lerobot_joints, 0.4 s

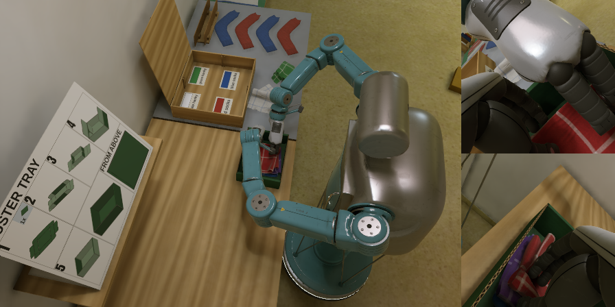R joints 84 63 -97 120 98 -46 -43, 377 -171 51, 0 0 -100, -1 100 0, 26, tips 15 27 124, 21 67 125, 4 67 125. L joints 81 -2 -89 72 83 -48 -19, 451 -170 51, 0 -3 -100, -1 100 -3, 26, tips 15 -26 124, 21 -68 125, 4 -67 126. Torso joints 254. Base. Camera 360 612 1256, 13 -50 -85, -97 -25 0
{"right_j1.pos": 83.6, "right_j2.pos": 62.6, "right_j3.pos": -96.6, "right_j4.pos": 120.4, "right_j5.pos": 97.8, "right_j6.pos": -45.7, "right_j7.pos": -43.3, "right_grip.pos": 27, "right_thumb_x.pos": 15.1, "right_thumb_y.pos": 26.6, "right_thumb_z.pos": 124.2, "right_index_x.pos": 20.8, "right_index_y.pos": 67.4, "right_index_z.pos": 125.0, "right_middle_x.pos": 4.0, "right_middle_y.pos": 67.3, "right_middle_z.pos": 125.1, "left_j1.pos": 80.9, "left_j2.pos": -2.3, "left_j3.pos": -89.4, "left_j4.pos": 71.9, "left_j5.pos": 83.5, "left_j6.pos": -48.5, "left_j7.pos": -19.4, "left_grip.pos": 27, "left_thumb_x.pos": 15.4, "left_thumb_y.pos": -26.5, "left_thumb_z.pos": 124.3, "left_index_x.pos": 21.0, "left_index_y.pos": -67.6, "left_index_z.pos": 125.4, "left_middle_x.pos": 4.1, "left_middle_y.pos": -67.3, "left_middle_z.pos": 125.7, "t1.pos": 253.8, "forward.pos": 0.0, "left.pos": 0.0, "turn_left.pos": 0.0}

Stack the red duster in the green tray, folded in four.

{"right_j1.pos": 85.3, "right_j2.pos": 63.7, "right_j3.pos": -95.2, "right_j4.pos": 122.0, "right_j5.pos": 99.1, "right_j6.pos": -47.8, "right_j7.pos": -42.2, "right_grip.pos": 26, "right_thumb_x.pos": 15.0, "right_thumb_y.pos": 26.9, "right_thumb_z.pos": 124.3, "right_index_x.pos": 20.6, "right_index_y.pos": 67.4, "right_index_z.pos": 125.1, "right_middle_x.pos": 4.0, "right_middle_y.pos": 67.3, "right_middle_z.pos": 125.0, "left_j1.pos": 82.6, "left_j2.pos": -2.1, "left_j3.pos": -88.3, "left_j4.pos": 73.4, "left_j5.pos": 83.8, "left_j6.pos": -50.1, "left_j7.pos": -17.8, "left_grip.pos": 26, "left_thumb_x.pos": 15.4, "left_thumb_y.pos": -26.3, "left_thumb_z.pos": 125.0, "left_index_x.pos": 21.0, "left_index_y.pos": -67.3, "left_index_z.pos": 125.4, "left_middle_x.pos": 4.0, "left_middle_y.pos": -67.1, "left_middle_z.pos": 125.8, "t1.pos": 253.8, "forward.pos": 0.0, "left.pos": 0.0, "turn_left.pos": 0.0}
